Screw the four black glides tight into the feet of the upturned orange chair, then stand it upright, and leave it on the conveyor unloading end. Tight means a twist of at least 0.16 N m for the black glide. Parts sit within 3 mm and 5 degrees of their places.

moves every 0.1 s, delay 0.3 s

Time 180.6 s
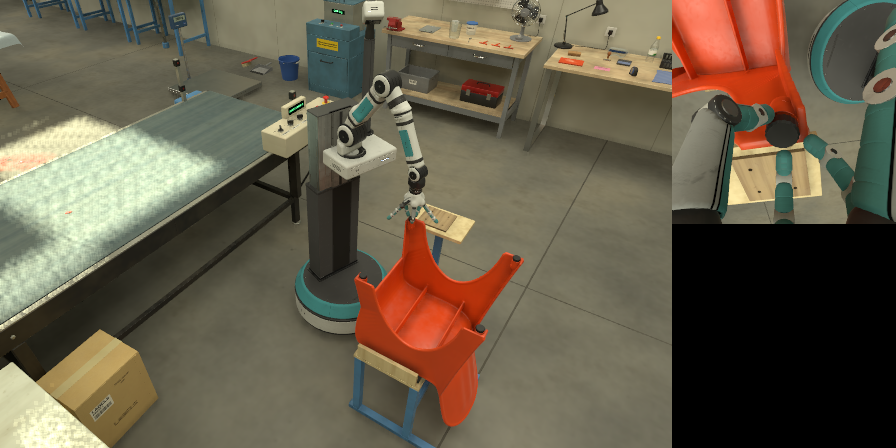C538 R591834684500600500494500600042t500471646i611464631m517523646r483524647l389464631e554684721

R498499500500483500500
R499499500
hold
Ri502499498
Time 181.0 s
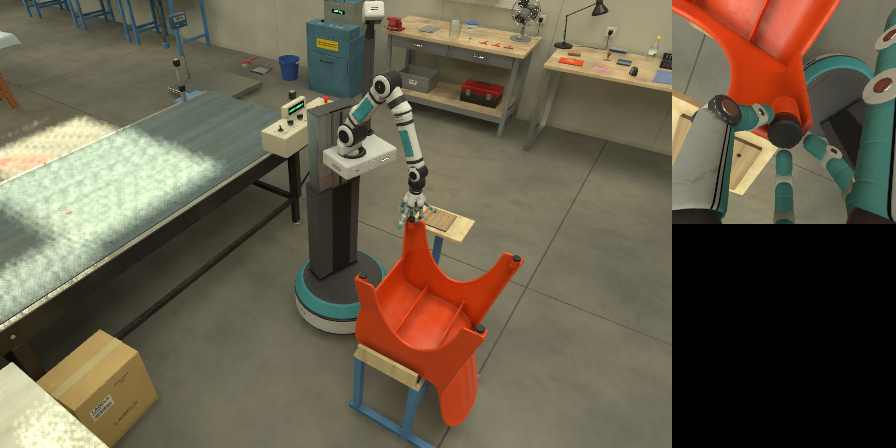C538 R591834684500600500443500582042t500471646i611464631m517523646r483524647l389464631e554684721

R498499500t500504500m498498500r502497500
R498499499t500505500m497497500r503496500
R498499499t500505500m497497500r503496500
R498499499500501500500t500505500m498496500r503495500
R498499500500502500500t500499500m498496500r503495500
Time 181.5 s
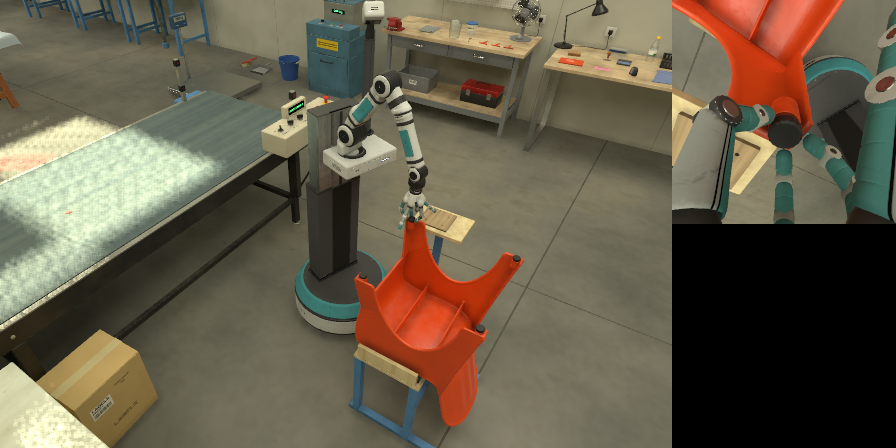C538 R591834684500600500443500582037t500474647i612463630m516522646r484522647l389464631e554684721

R498499501500502500500m498496501r503495500
R498499501500507499500t500504498m499499499r502498498
R499500500500514499500t500511496i498501502m497497497r504496497l501500500
R499500499500527500500t500516493i495502505m494493495r505493495l504501503
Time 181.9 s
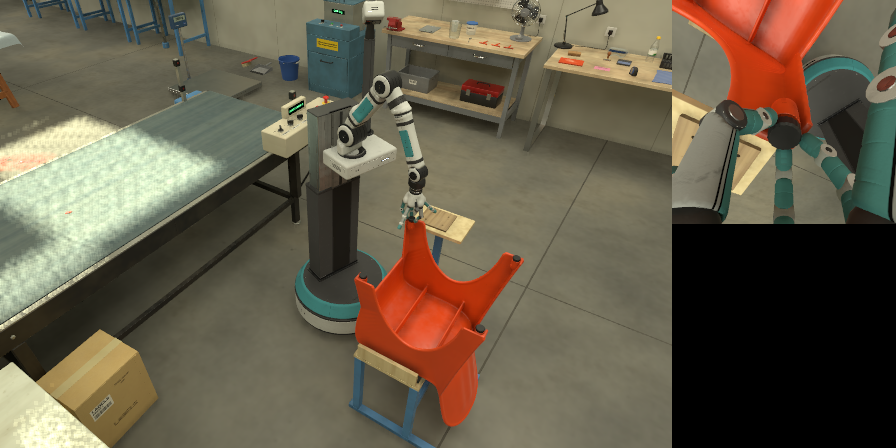C538 R591834684500600500445500584031t500474647i613463629m514518647r487517647l389464631e554684721

R498499500500541500500t500515493i492503507m493492495r506490494l506502505
R498499501500550500500i492502506m493491495l505502504
R498499501500552500500i493502505l503501502
R498499501500552500500i494502505l502501501
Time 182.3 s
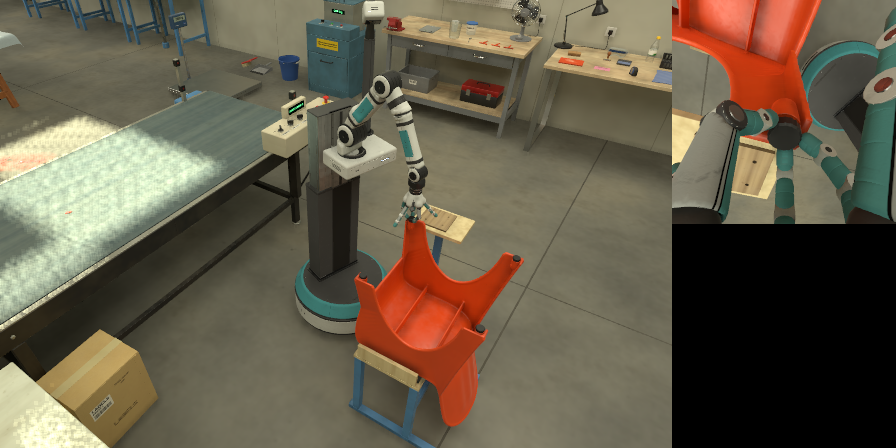C538 R591834684500600500472500596029t500477646i610465632m514518646r488518647l394465635e554684721

R498499501500552500500i494502504
R498499501500552500500i494502504
R498499501501552500500
R498499502501552500500i496501502r506489494l496499497
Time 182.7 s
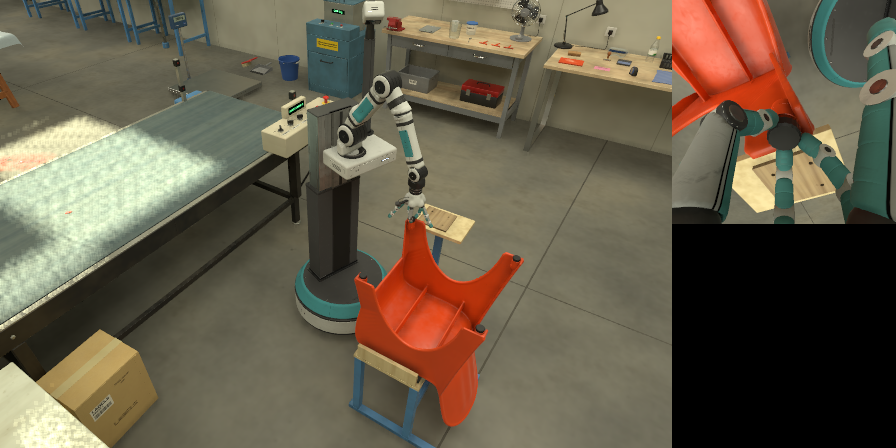C538 R591834683500600500556500583028t500477646i600468640m513518646r488518647l403469642e554684721

R498499502500553500500
R498499502500552500500
R498499502500552500500i497501501m495491495l496498497
R498499501500552500500
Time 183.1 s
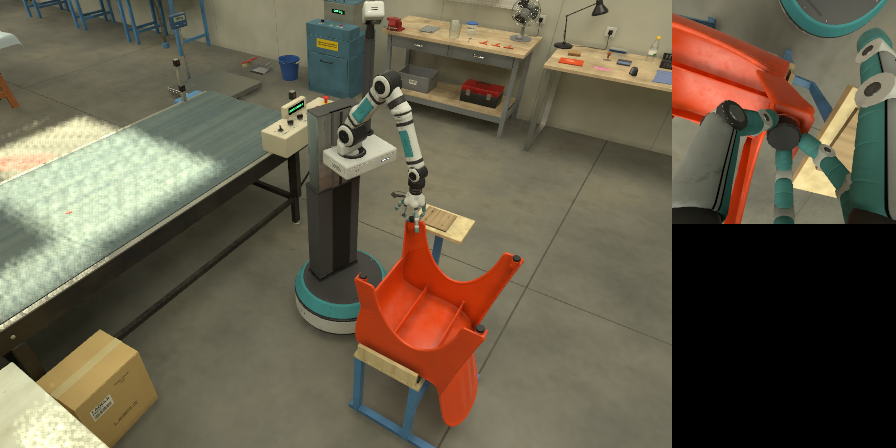C538 R591834683500600500598500520028t500477646i594469643m512518646r487517647l405469643e554684721

R499499502500552500500t500513494i497501501m496491495
R499499502500552500500i497501501
R499499501500552500500
R499499501500552499500
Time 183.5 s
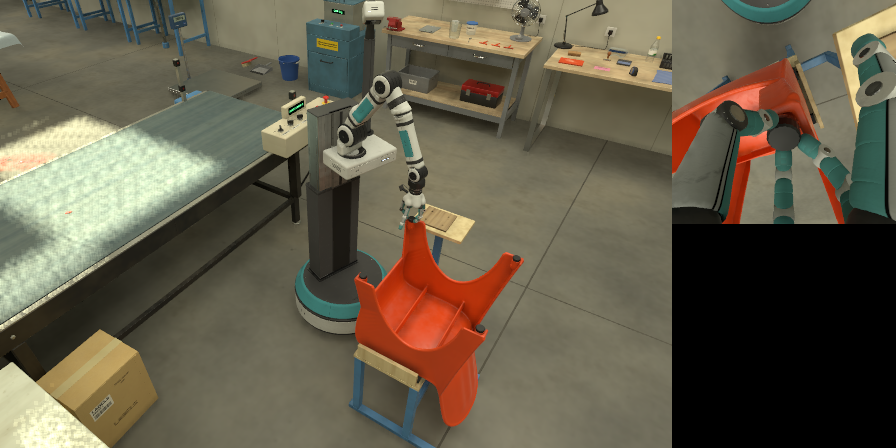C538 R591834683500600499584500445028t500478646i591470644m512519646r487518647l405469643e554684721

R499499501500552499500
R499499501500553500500
R499499501500553500500
R499499501500552499500
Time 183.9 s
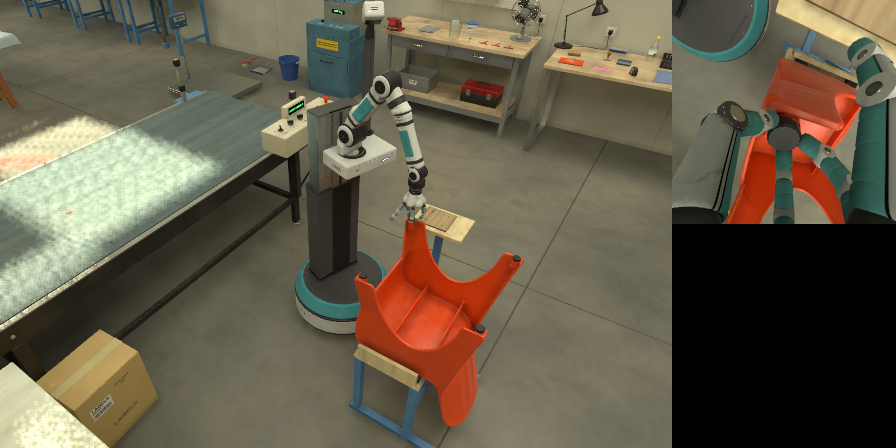C538 R591834683500600499521500402029t500478646i589471645m513519646r487518647l405469643e554684721

R499499501500552499500
R499499501500552500500
R500499501500552500500
R499499501500552500500
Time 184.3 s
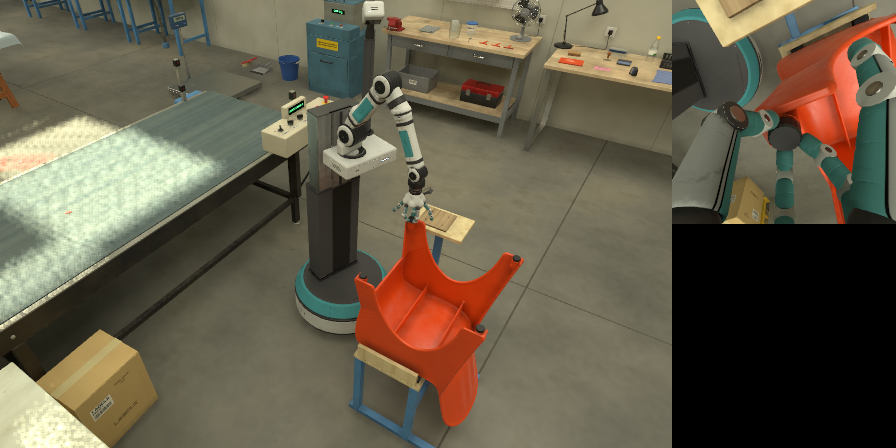C538 R591834684500600500454500411029t500478646i589471645m514519646r488518647l405469643e554684721

R499499501500552500500t500511494m493490494r505487493
R499499500500552500500
R499499500500552500500
R499499501500552500500
